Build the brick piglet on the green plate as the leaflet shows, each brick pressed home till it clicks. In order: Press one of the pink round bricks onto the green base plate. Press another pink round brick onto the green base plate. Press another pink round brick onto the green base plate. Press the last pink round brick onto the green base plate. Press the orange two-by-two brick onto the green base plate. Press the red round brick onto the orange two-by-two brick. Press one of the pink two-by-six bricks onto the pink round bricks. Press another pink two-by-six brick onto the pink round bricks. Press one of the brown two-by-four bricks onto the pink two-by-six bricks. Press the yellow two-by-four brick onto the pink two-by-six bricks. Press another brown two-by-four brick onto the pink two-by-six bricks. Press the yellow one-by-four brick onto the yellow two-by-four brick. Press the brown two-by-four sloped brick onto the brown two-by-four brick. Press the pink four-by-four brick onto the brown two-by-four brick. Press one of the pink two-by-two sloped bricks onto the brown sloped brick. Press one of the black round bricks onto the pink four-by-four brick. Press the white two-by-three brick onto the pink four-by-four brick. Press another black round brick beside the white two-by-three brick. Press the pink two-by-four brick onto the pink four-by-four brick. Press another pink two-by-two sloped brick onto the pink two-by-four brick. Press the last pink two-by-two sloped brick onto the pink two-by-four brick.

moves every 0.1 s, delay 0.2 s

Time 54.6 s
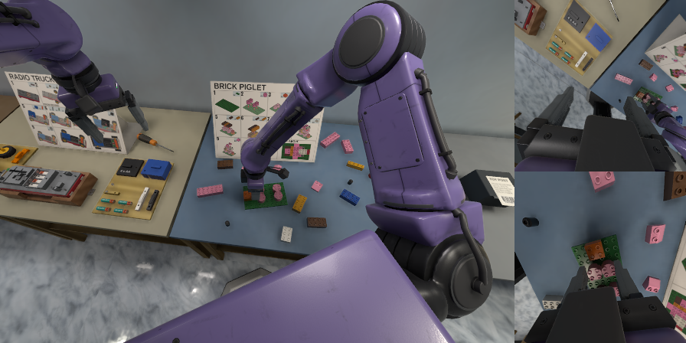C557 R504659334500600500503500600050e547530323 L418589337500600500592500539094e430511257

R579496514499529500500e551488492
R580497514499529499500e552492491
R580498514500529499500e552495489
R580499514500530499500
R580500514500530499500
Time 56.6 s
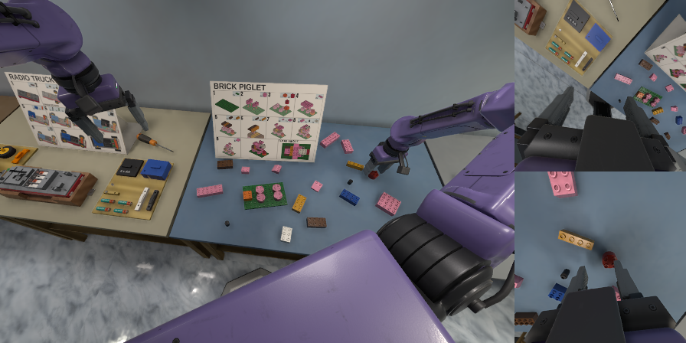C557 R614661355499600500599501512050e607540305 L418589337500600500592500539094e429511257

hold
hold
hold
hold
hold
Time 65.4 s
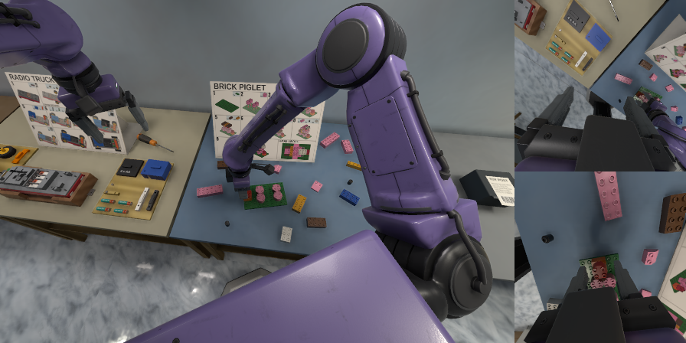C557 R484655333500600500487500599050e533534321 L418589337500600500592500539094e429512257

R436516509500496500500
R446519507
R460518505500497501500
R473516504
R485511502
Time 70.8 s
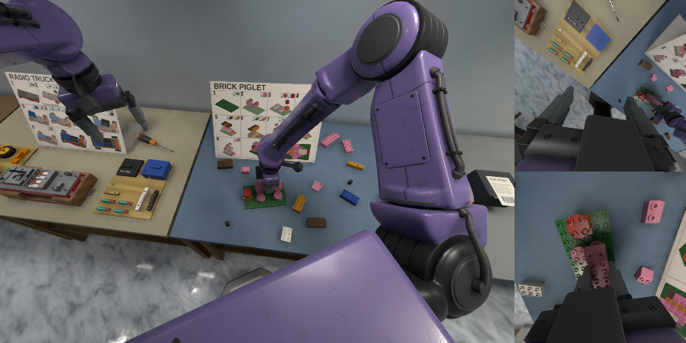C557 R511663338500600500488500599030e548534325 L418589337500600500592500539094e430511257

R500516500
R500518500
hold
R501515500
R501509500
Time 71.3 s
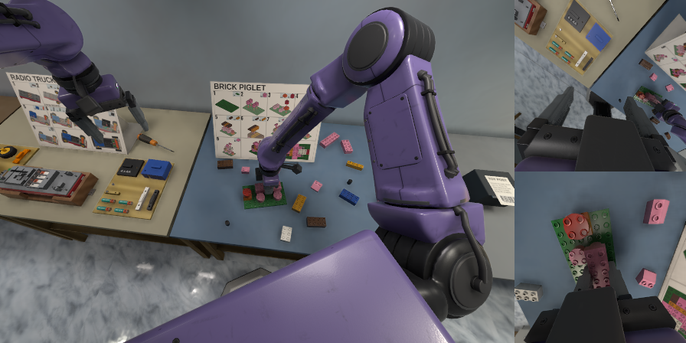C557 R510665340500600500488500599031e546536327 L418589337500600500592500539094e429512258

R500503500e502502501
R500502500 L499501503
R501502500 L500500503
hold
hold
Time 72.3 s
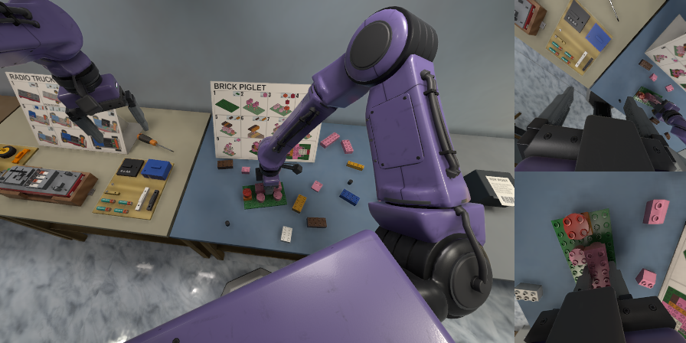C557 R511665338500600500488500599060e547535326 L418589337500600500592500539094e430512257

hold
hold
R500498500
R500490500
R502480501500501500500
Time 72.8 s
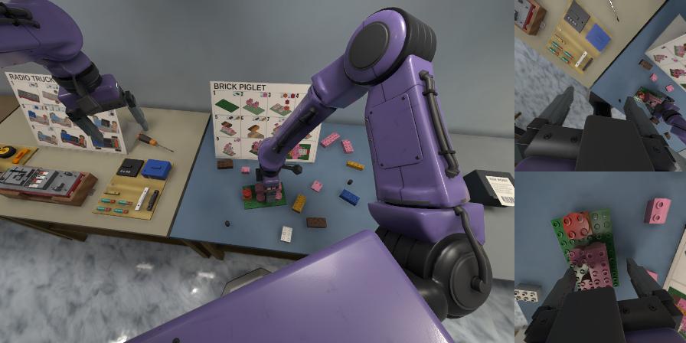C557 R511665338500600500488500599094e547535326 L418589337500600500592500539094e430511257

R510471508500504500500
R522466516500508500500
R541471527500514500500
R557479534500519500500
R570488535500523500500e558498491
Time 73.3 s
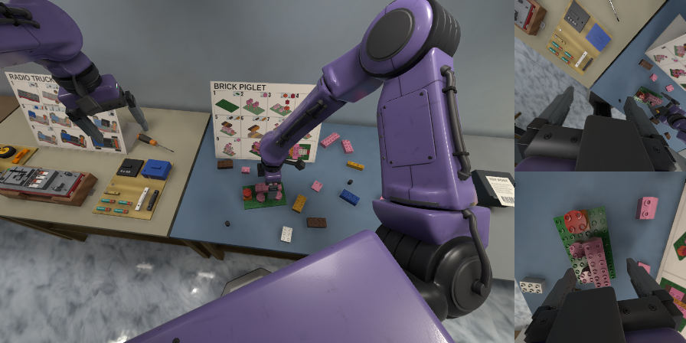C557 R514657341500600500492500600094e556530323 L418589337500600500592500539094e430511257

R577495533499524500500
R581499528499525500500
R583502525500524499500
R584504523500524499500
R584505523500524499500e545512485
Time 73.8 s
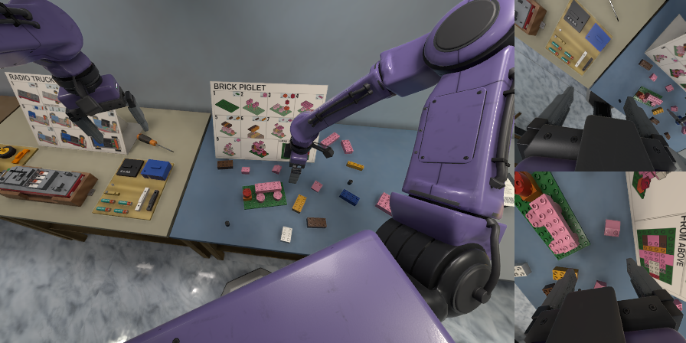C557 R540653353499600500521500598094e578530319 L418589337500600500592500539094e430511257

R582507528500524499500e543518487
R578508534500525499500
R569510546500525499500
R557511558500525499500
R540512571500523499500
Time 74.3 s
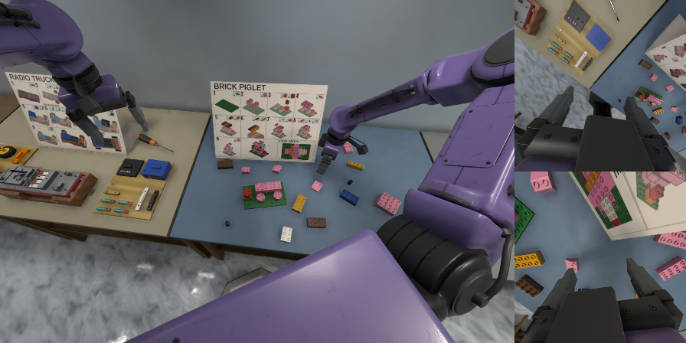C557 R570655364500600500550500586094e593537315 L418589337500600500592500539094e429511257

R525512579501521499500
R512512578501518500500
R502512569501515500500
R496512553501510500500
R494511537501507500500
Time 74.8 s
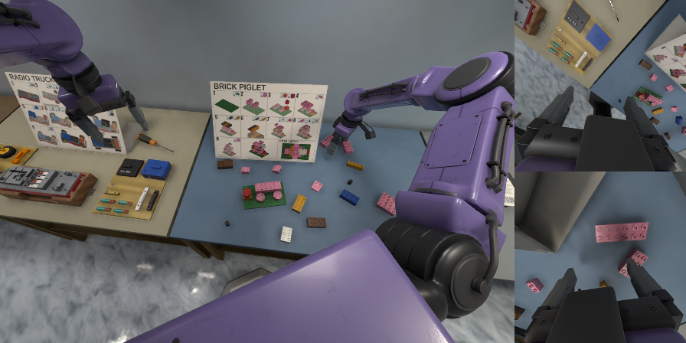C557 R584659390500600499573500569094e587554325 L418589337500600500592500539094e430511256

R494508522
hold
hold
hold
R499501500
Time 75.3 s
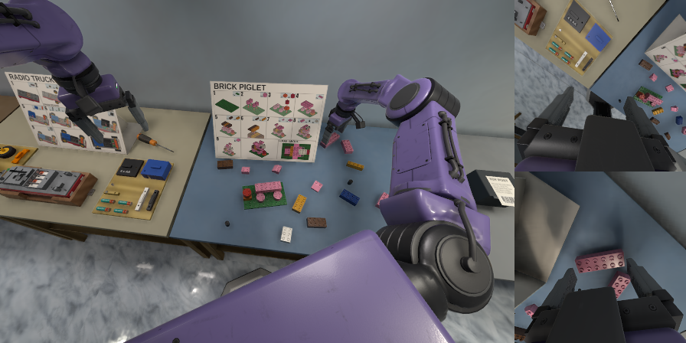C557 R582662402500600499578500563094e580564330 L418589337500600500592500539094e430511257

hold
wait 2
R500501500
R500503500
R500506500500501500500
R500508500
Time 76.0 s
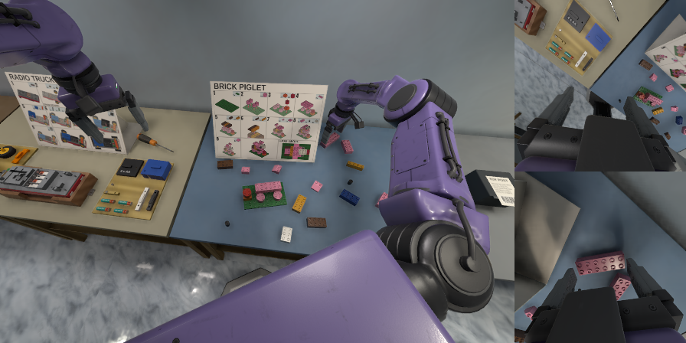C557 R582663402500600500578500563094e580565330 L418589337500600500592500539094e430511257

R500508500
R500508500
hold
hold
hold
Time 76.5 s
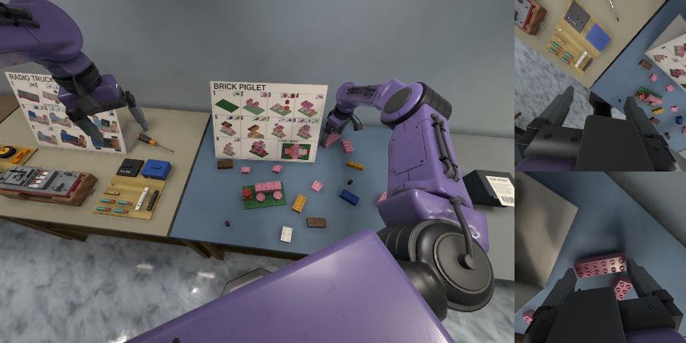C557 R582665402500600500578500562094e579567330 L418589337500600500592500539094e430511257

hold
R499500500500500500460
R500500500500500500460
R500500500500500500460
R500500500500500500490
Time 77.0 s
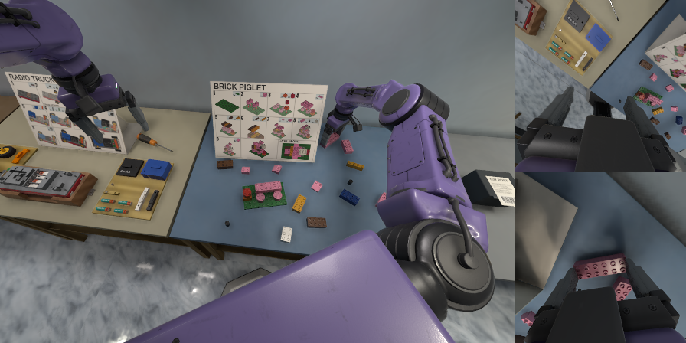C557 R582666402500600500578500562088e579567331 L418589337500600500592500539094e430511257

R500498500500500500490
R500490500500500500490
R501481498
R508471487
R514467471500501500500
R515469449500504500500e543443468
R509475429500507501500e545439459
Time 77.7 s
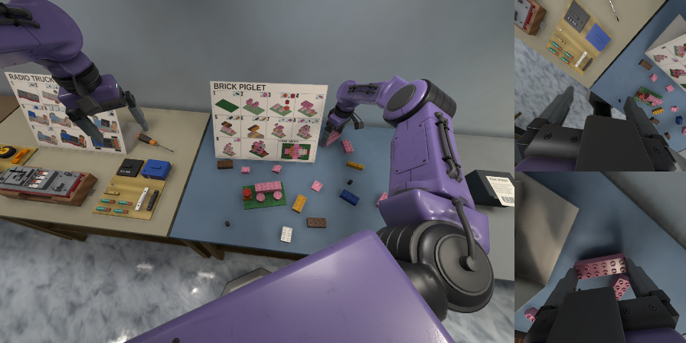C557 R583661401501600500578499562088e583559328 L418589337500600500592500539094e430511256

R493481418499509501500
R477485414499511501500
R459487418499513501500
R447488425499514500500
R437489433499515500500
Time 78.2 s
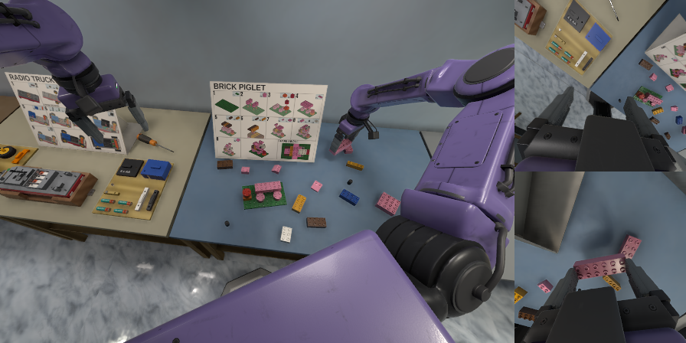C557 R581651373500600501585499553088e593536315 L418589337500600500592500539094e429512257

R431490440499515500500e449458495
R425492446499515500500e442465498
R421494451499514500500e436472499
R418496455499514501500e430478499
R416499457499514501500e426484498
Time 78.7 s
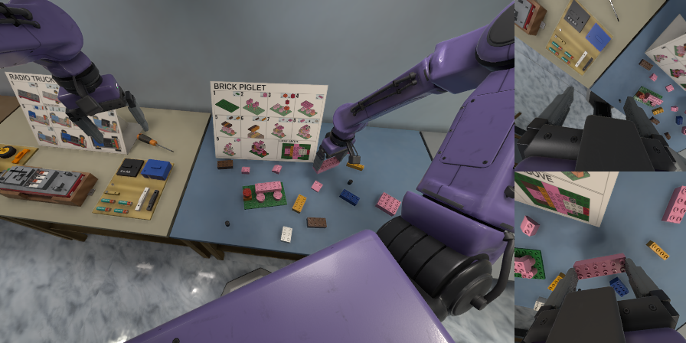C557 R559648353500600501593499538088e574520312 L418589337500600500592500539094e430512257

R415502459499513501500e424490496
R415506460499513500500e425496494
R422509464499512500500e431502493
R432512468499510501500e440506493
R449513476499508501500e454509496
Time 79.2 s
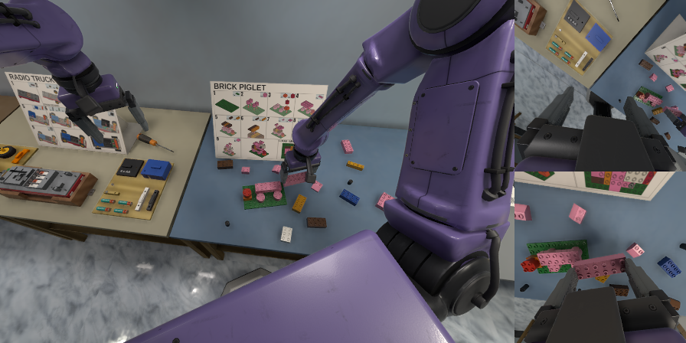C557 R529648338501600501598499521088e546516310 L418589337500600500592500539094e430512257

R464513483
R479510490
hold
R495503498500501501500
R498501499
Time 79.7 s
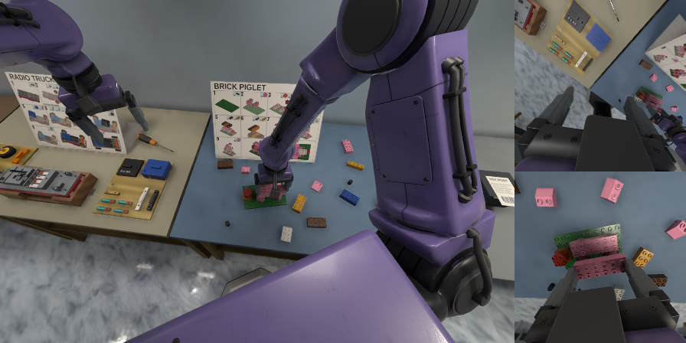C557 R512652330500600500599500513088e534519309 L418589337500600500592500539094e430511257

hold
hold
R501506500
R501512501
R501516503
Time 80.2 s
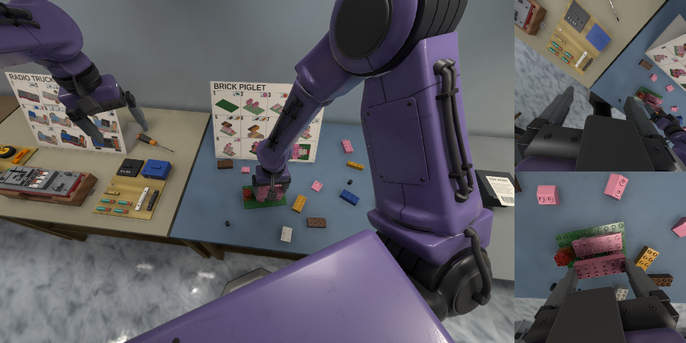C557 R511653329500600500599500512088e533519309 L418589337500600500592500539094e430511257

R500516503
R500513503
R500512502
R500514501
R500517500
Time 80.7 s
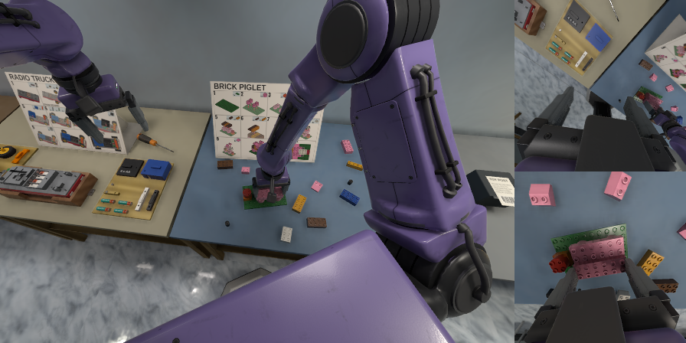C557 R512658330500600500599500512088e531523312 L418589337500600500592500539094e430511257

R500516500
R500517500
R500515500
R500513500
R501508500
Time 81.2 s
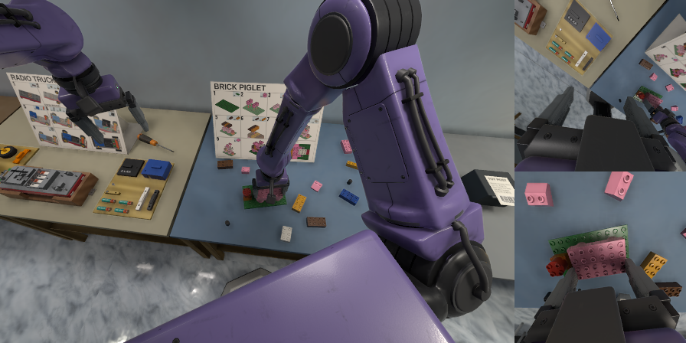C557 R511660332500600501599500512088e529525314 L418589337500600500592500539094e430512258

R501502500
R501501500
hold
R500500500
hold
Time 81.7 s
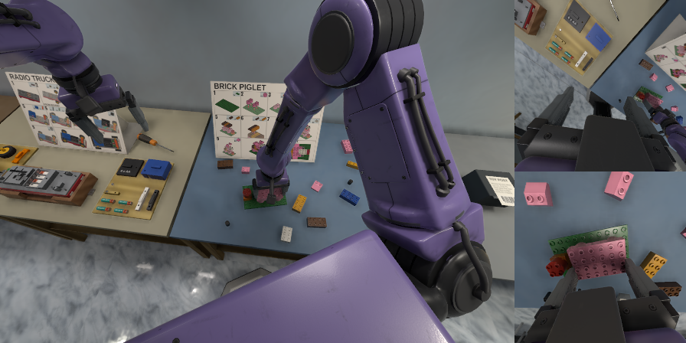C557 R512660331500600500599500512088e529524313 L418589337500600500592500539094e430511257

hold
hold
R500500500500500500510
hold
R500500500
R498493502
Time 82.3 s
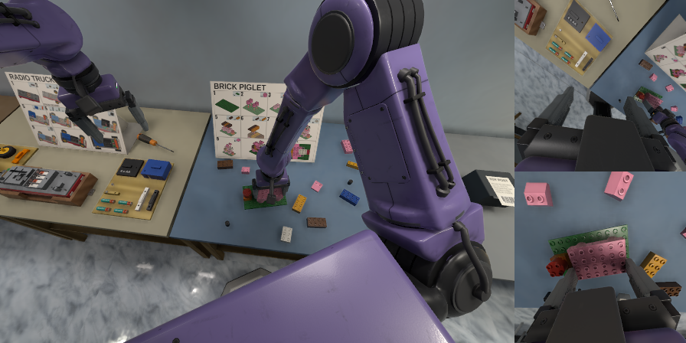C557 R512660331500600500599500512094e529525313 L418589337500600500592500539094e430511257

R494485505
R482480515
R470479526500501500500
R455482538
R445487547
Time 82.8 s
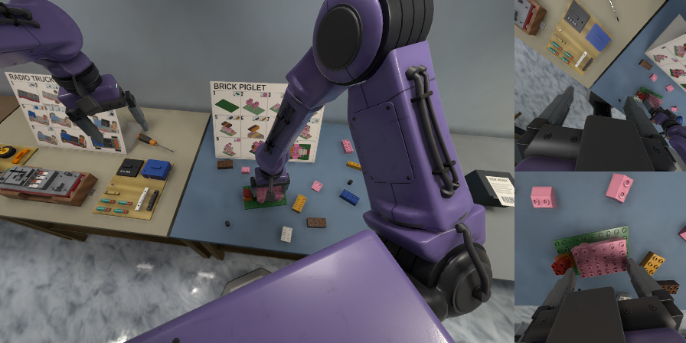C557 R509656333500600500599500512094e531522312 L418589337500600500592500539094e430511257

R439496552499501500500
R436503554500502500500e480541520
R436511553e476551521
R438516552
R444520547501502501500
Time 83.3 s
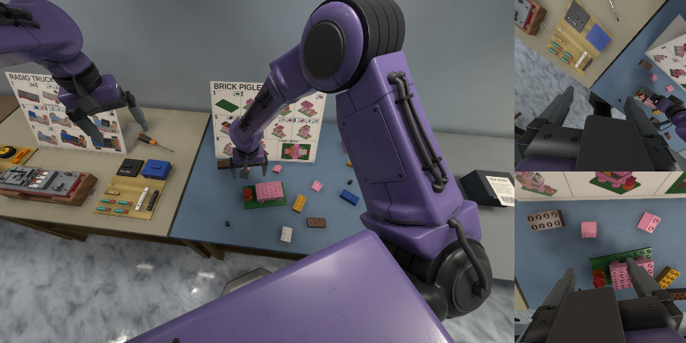C557 R489653350501600500599499510094e525533317 L418589337500600500592500539094e430511257

R452522540
R464521529 L500500500
R476518520
R487512511
R494507506
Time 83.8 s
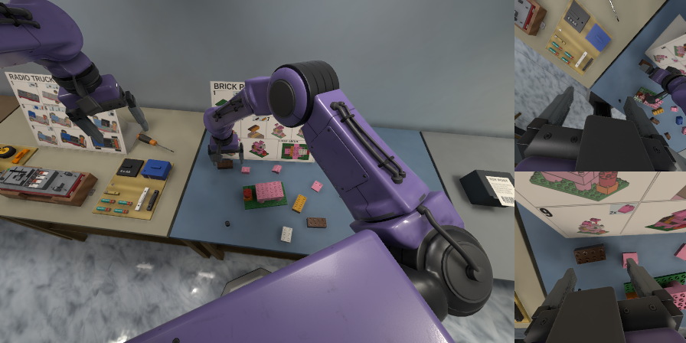C557 R470660366501600500600499509094e517554321 L418589337500600500592500539094e430511257

hold
R499501500500500500500
hold
hold
R500500500
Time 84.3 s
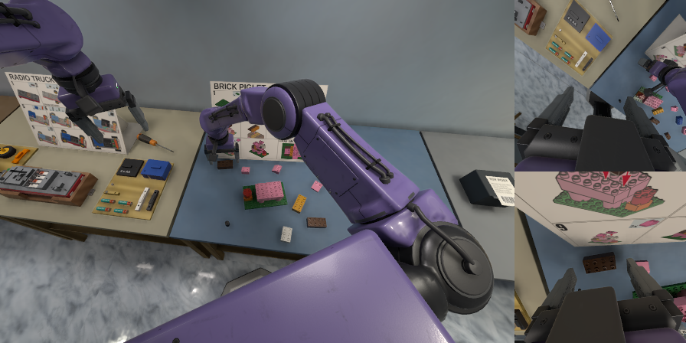C557 R467662368500600500600500508094e516557321 L418589337500600500592500539094e430511257

hold
R500502500500500500488
R500510501
R500518501
R500521501
R500519501
R500512500
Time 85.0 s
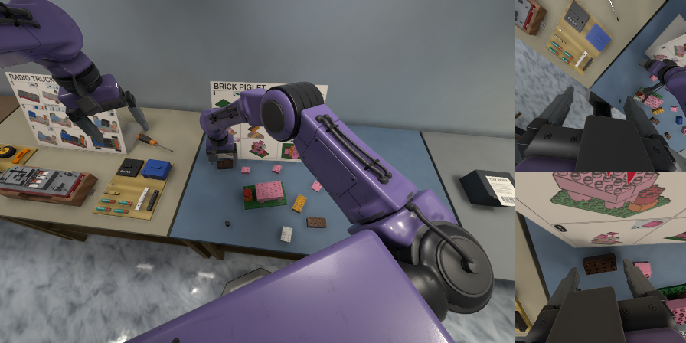C557 R467665368500600500600500508082e515561322 L418589337500600500592500539094e430511257

hold
hold
hold
hold
R500500500500500500460
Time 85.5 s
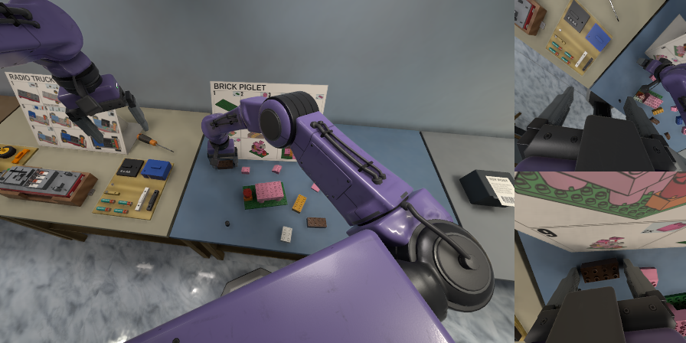C557 R467669368500600500600500508082e515563322 L418589337500600500592500539094e430512257

R500500500500500500460
R500500500500500500460
R500500500500500500490
R500495500500500500490
R500486500500500500490
R503474498500497500500
R509464494500492500500
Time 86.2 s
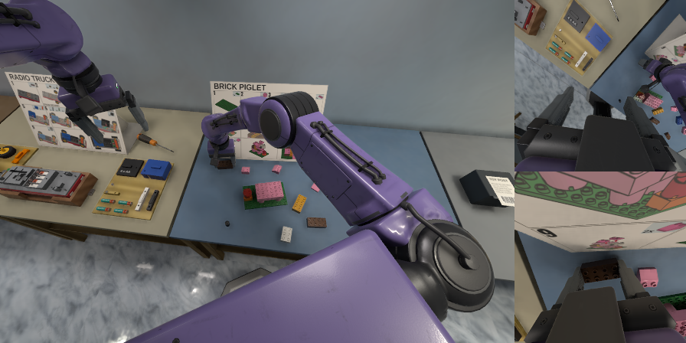C557 R467669368500600500600500509062e515562322 L418589337500600500592500539094e430511257

R519461488500483500500
R530464481500474500500
R539471475500466500500
R544476471499461500500
R547481469499458500500e542458500
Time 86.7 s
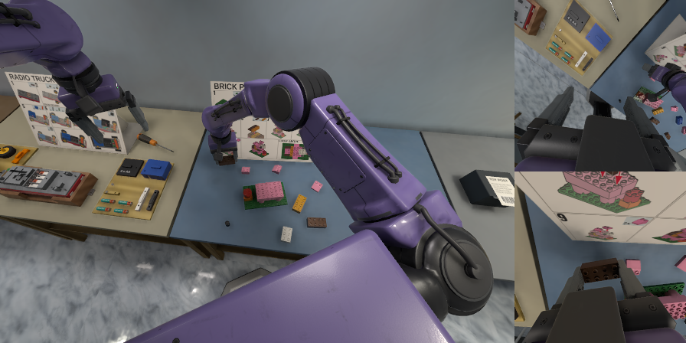C557 R474656364500600501596500530062e521545321 L418589337500600500592500539094e430512257

R547485468499457499500e544465500
R548489468500457499500
R548494469500457499500
R548498469500457500500
R548501469499457500500
